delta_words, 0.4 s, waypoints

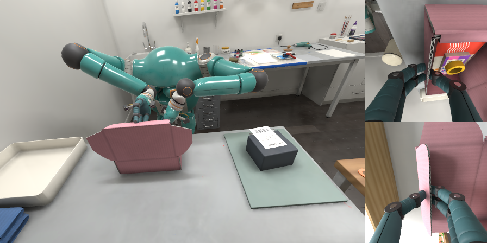R -180 294 448, 1 0 -100, 0 100 0, 0, tips 0 -7 143, 12 7 146, -12 7 147. L -143 436 555, -56 82 -11, -1 -13 -99, 0, tips 0 8 145, 12 -7 147, -12 -6 146. Base. Camera 1293, -5 56 83, 100 9 0

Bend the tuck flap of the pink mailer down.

R left 1 down 6 near 4 cw 1t500517491i500486493m500485493 L right 0 tipaway 0t500479489i500516491m500515492 B500500500
